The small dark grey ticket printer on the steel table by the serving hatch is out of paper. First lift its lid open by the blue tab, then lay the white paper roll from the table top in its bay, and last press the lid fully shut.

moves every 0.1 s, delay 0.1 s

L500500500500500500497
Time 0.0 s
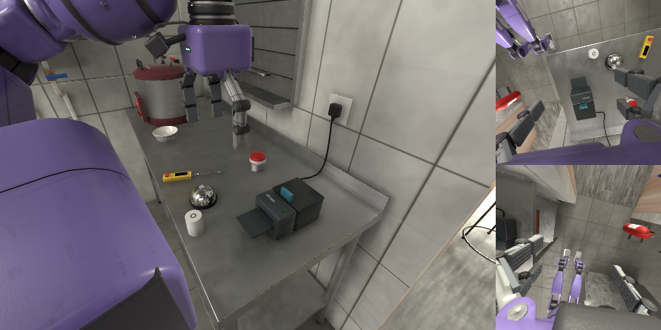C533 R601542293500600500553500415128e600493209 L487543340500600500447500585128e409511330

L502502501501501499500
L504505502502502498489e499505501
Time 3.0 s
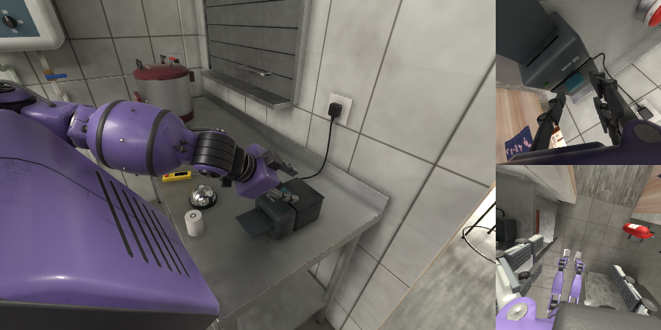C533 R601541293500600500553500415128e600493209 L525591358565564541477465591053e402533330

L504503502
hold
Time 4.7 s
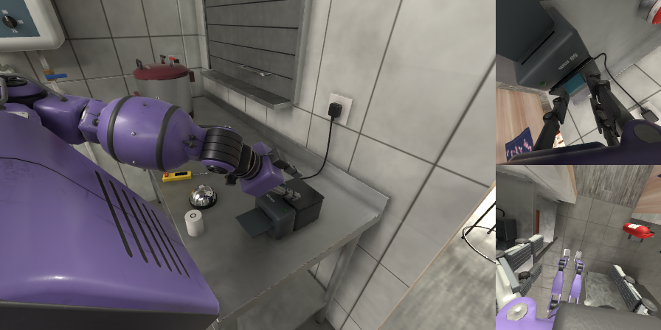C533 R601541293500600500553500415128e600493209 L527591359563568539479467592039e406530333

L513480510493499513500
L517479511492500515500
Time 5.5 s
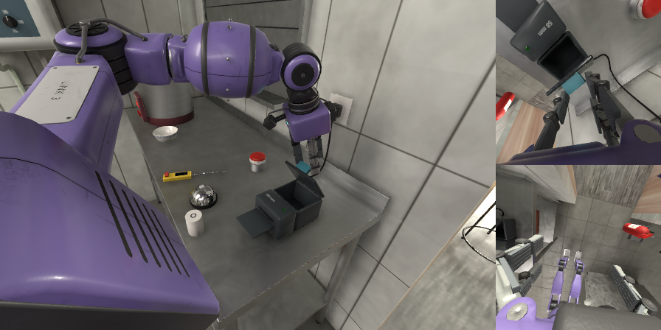C533 R601541293500600500553500415128e600493209 L543577369526595515490487599038e443514347

L525505514493500515500e563492501
L522508512494499513500e557498498
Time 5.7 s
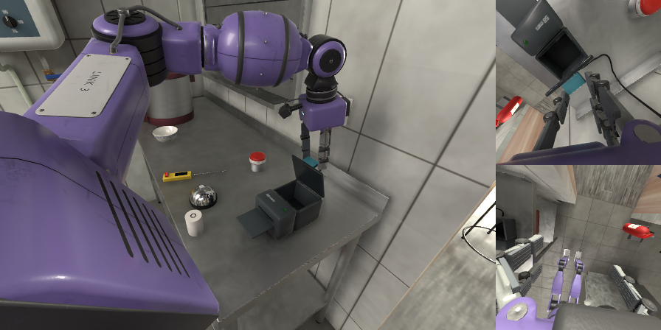C533 R601541293500600500553500415128e600493209 L548576373514599507491494599038e458511348

L516509509495499510500e545503497
L511508506497500507515
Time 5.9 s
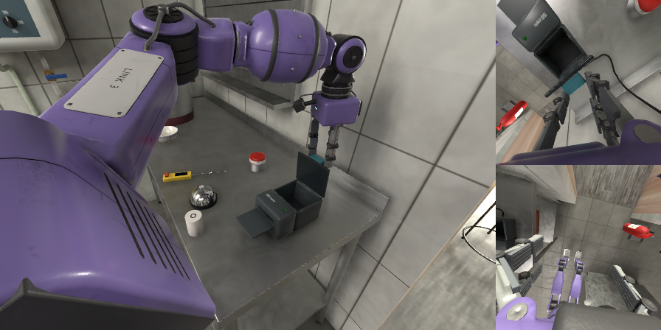C533 R601542293500600500553500415128e600493209 L553577376504600501491499600038e471510348

L506506503
hold
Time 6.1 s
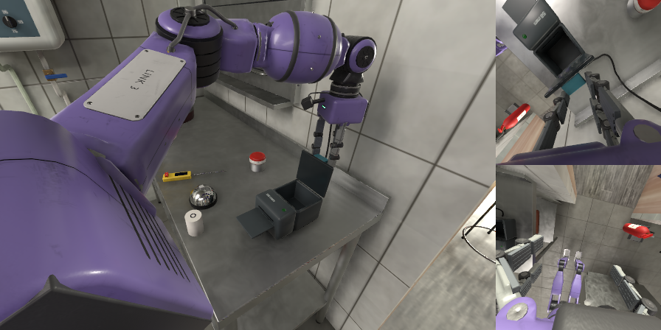C533 R601541293500600500553500415128e600493209 L555578377498600498492502600037e478511347

hold
hold
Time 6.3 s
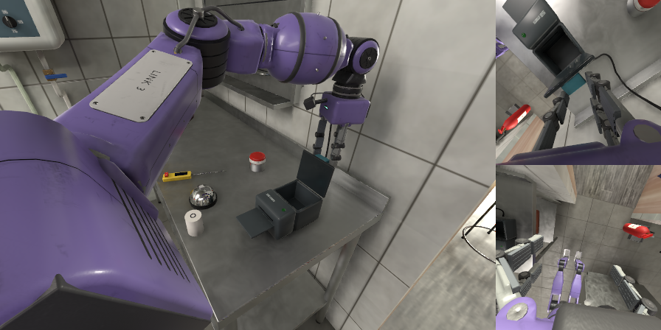C533 R601541293500600500553500415128e600493209 L556579377498600498492502600044e480511347

R500500500
hold
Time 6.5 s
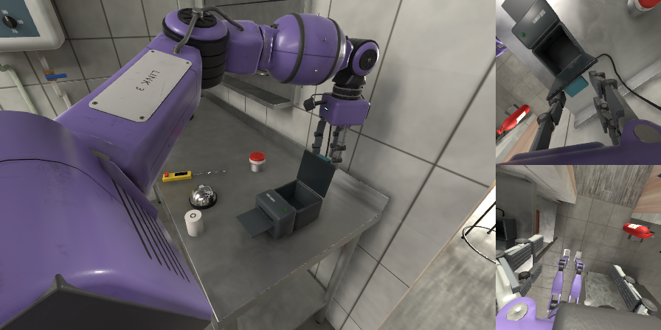C533 R601541293500600500553500415128e600493209 L556579377498600498491501600053e479511347

L500500500
hold
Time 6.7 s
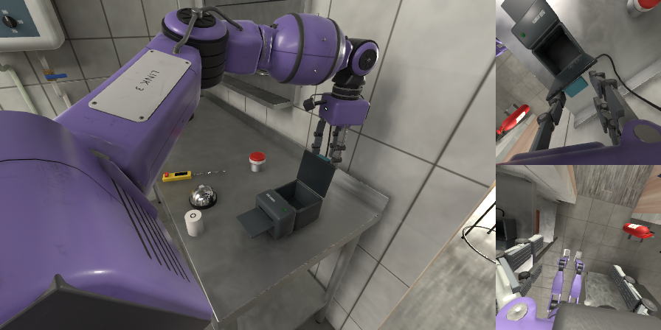C533 R601541293500600500553500415128e600493209 L556579377498600499491501600053e479511347

hold
L501497501
L502493502
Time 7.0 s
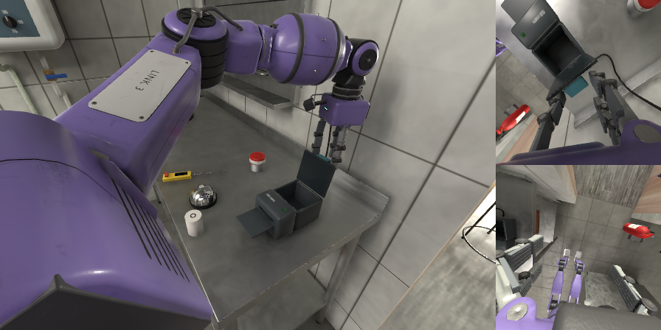C533 R601541293500600500553500415128e600493209 L556579378498600499491501600053e479511347

L503487502500500501500
L501482501500501502500
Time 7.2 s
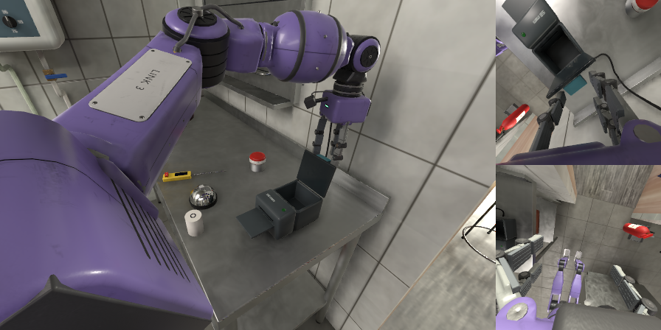C533 R601541293500600500553500415128e600493209 L556577378498600499491501600053e480511347

L493477498501502503500
L484474494501504506503
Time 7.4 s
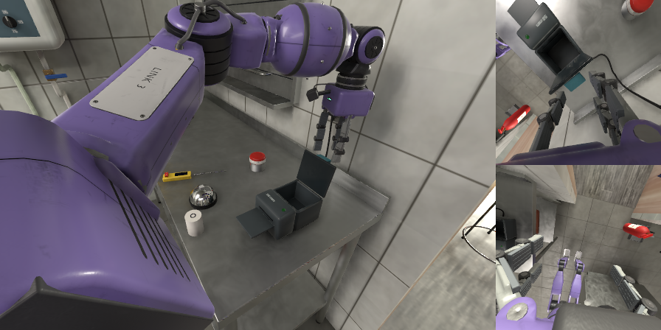C533 R601541293500600500553500415128e600493209 L556573378496600499492501600053e481510346

L473473490502506509500
L465474486502507510500
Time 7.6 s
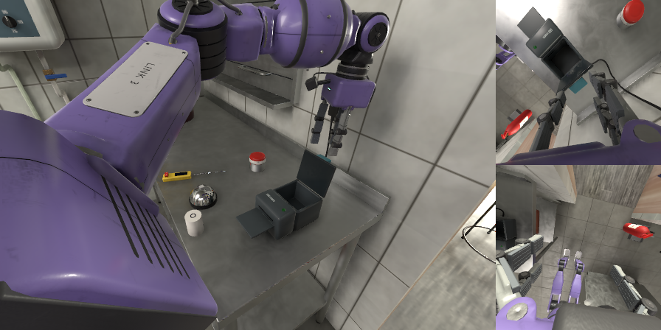C533 R601541293500600500553500415128e600493209 L552567376491600500496499600053e479507346

L461482484502507511500
L460493483502507512500
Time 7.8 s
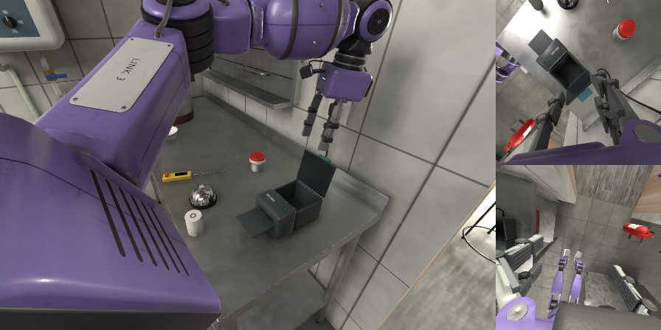C533 R601541293500600500553500415128e600493209 L544561373484599503502497600056e475505346

L460506483502507513500
L460517484502507512500
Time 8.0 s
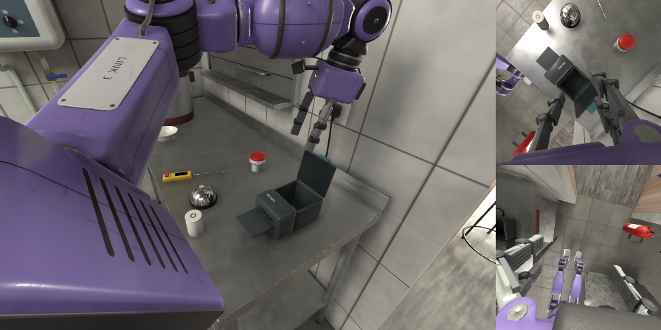C533 R601541293500600500553500415128e600493209 L535561369475597507507495600056e469505346

L460525484502507512503
L459528483502507512500
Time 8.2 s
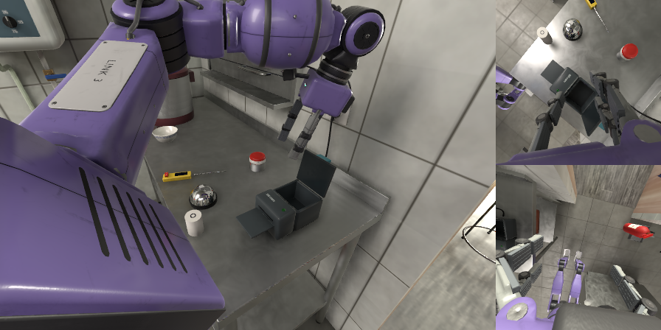C533 R601541293500600500553500415128e600493209 L526565366467594510513494599056e464506347

L460529483502507512500
L460529483501507512505
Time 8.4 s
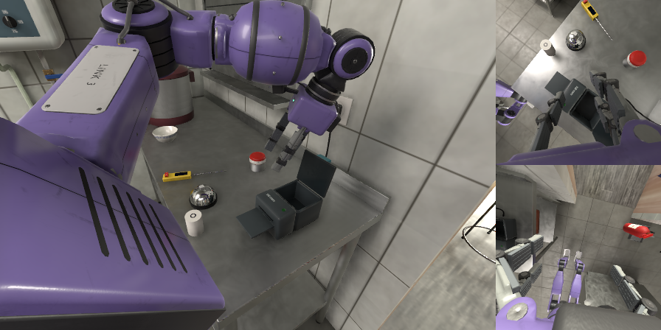C533 R601541293500600500553500415128e600493209 L517571362460591514519493598057e459508347

L460529483501507512500
L461529484502507512500
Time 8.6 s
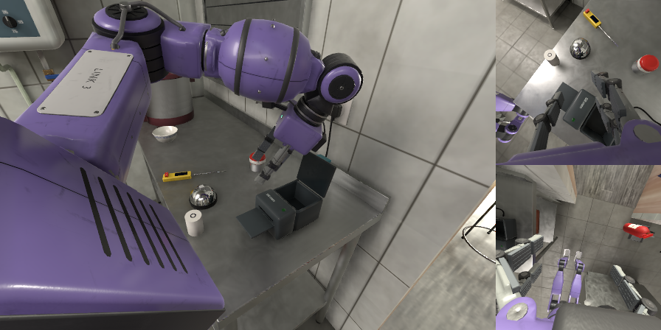C533 R601541293500600500553500415128e600493209 L508578358453586518525494596061e455510348

L461529484502507512500
L461528483502507512500
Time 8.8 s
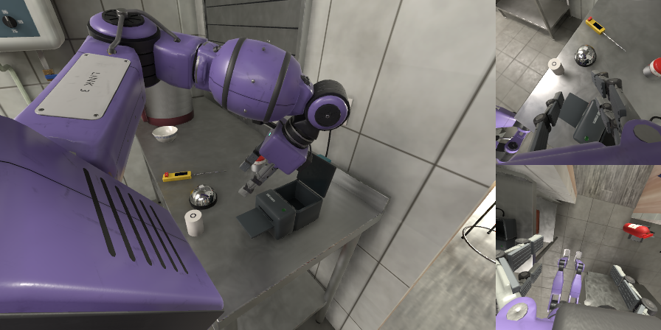C533 R601541293500600500553500415128e600493209 L499584355446581523532494595061e452511348

L461528483502507511500
L462528484502507511503e495509503
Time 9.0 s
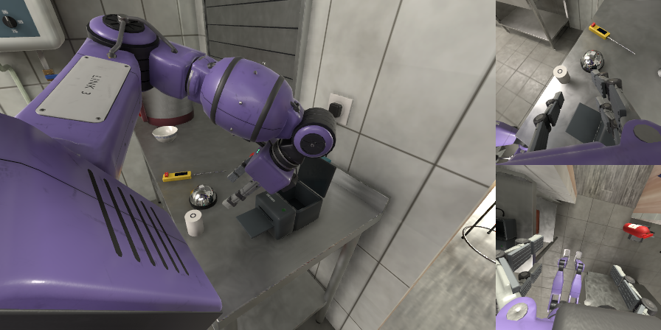C533 R601541293500600500553500415128e600493209 L491591351441576528537496593061e450513348

L466525486501506510500
L471521488501505508500
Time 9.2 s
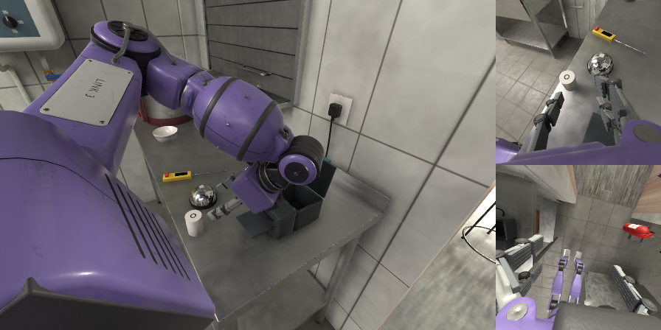C533 R601541293500600500553500415128e600493209 L482597347436570532543498590061e450515349

L480514491501504506500
L488508495500502504500
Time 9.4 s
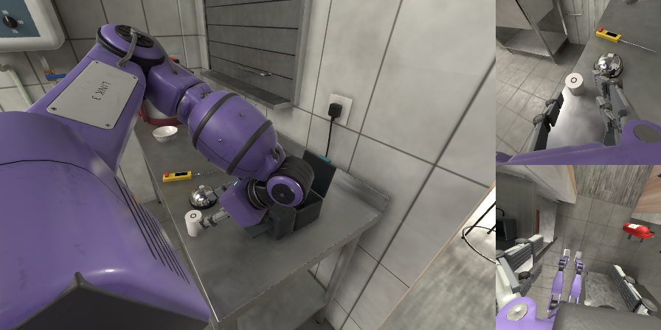C533 R601542293500600500553500415128e600493209 L476601345434566535546499589064e450516349

L495504498
hold
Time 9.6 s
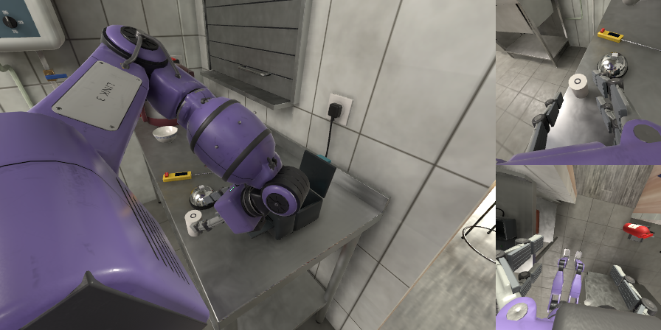C533 R601542293500600500553500415128e600493209 L474603344432564536547500588064e451517350

L500500500
hold
hold
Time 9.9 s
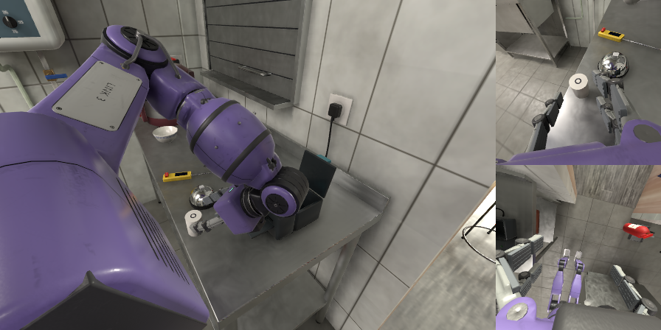C533 R601542293500600500553500415128e600493209 L474603344432564536547500588064e451517350

hold
L497503502
L493507505
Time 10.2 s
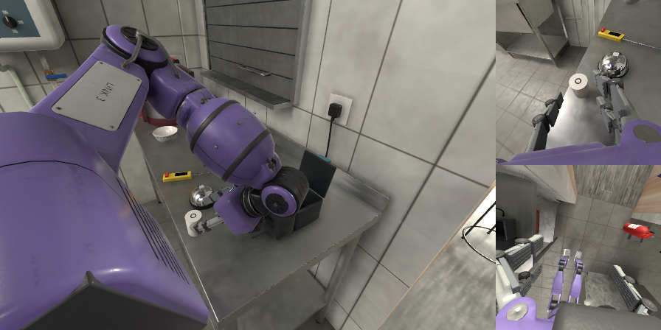C533 R601542293500600500553500415128e600493209 L474603344432564536547500588064e451517349

L488513508
L485516509
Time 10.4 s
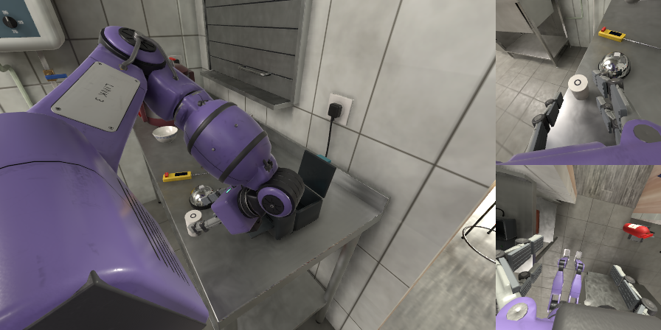C533 R601542293500600500553500415128e600493209 L472605345432564536547500588064e450517349

L486514508
L489511507
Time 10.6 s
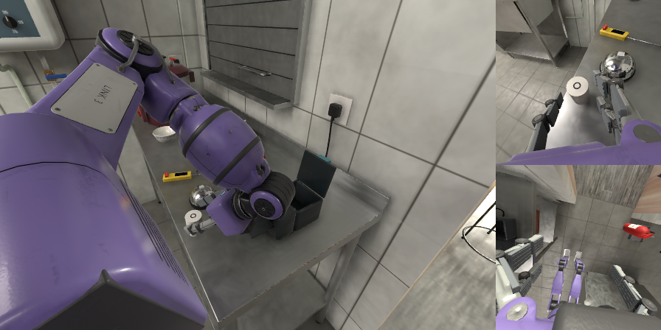C533 R601542293500600500553500415128e600493209 L469609347432564536547501588064e448518349

L493507504
L496504502
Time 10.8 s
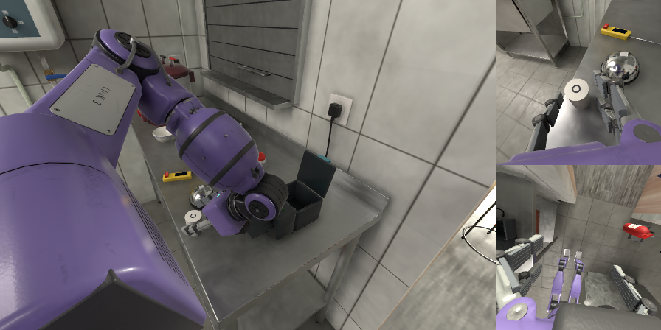C533 R601542293500600500553500415128e600493209 L466611349432564536547501588064e446518349

L498502501
hold
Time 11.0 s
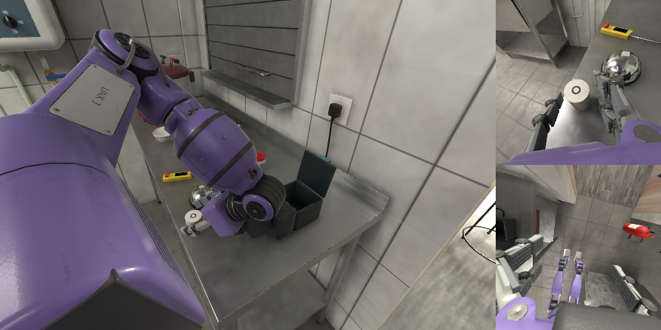C533 R601542293500600500553500415128e600493209 L466611349432564536547500588064e446519349

hold
L500500500500500500472
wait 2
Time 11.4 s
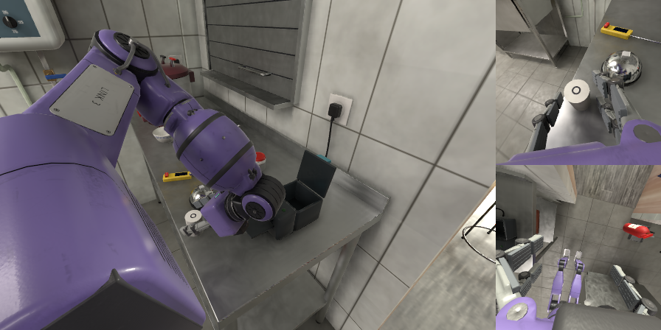C533 R601542293500600500553500415128e600493209 L466612349432564536547500588064e446519349

hold
hold
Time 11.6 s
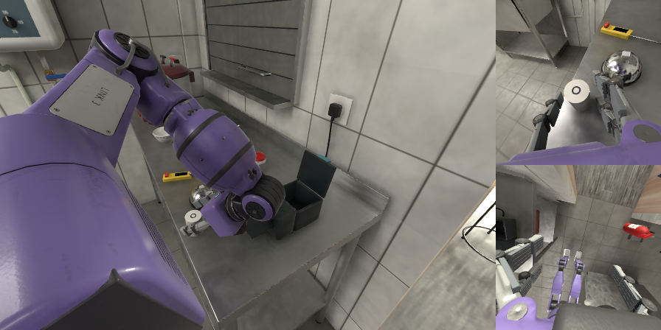C533 R601542293500600500553500415128e600493209 L466612349432564536547500588057e446519349

hold
hold
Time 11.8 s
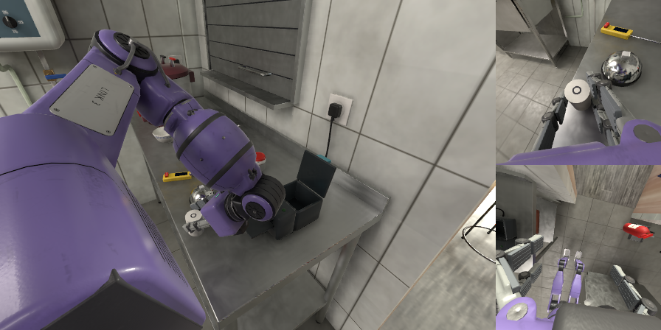C533 R601542293500600500553500415128e600493209 L466612349432564536547500588041e446519349

L501500500500500500494
hold
L500500500
hold
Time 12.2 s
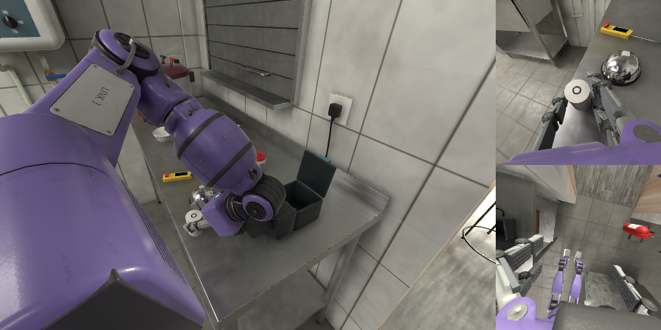C533 R601542293500600500553500415128e600493209 L466612349432564536547500588041e446519349

hold
L500497500
L500494500
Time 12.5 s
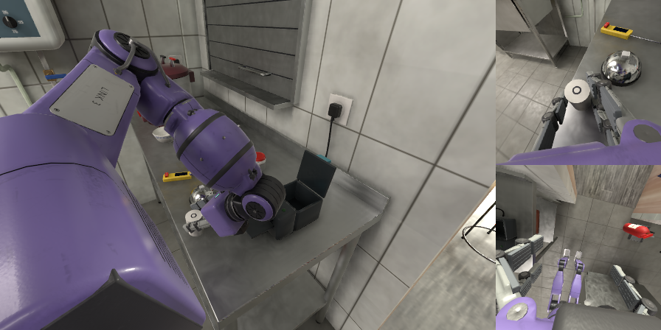C533 R601542293500600500553500415128e600493209 L466611349432564536547500588041e446519349

L502489500500501499500
L506484501499501498500
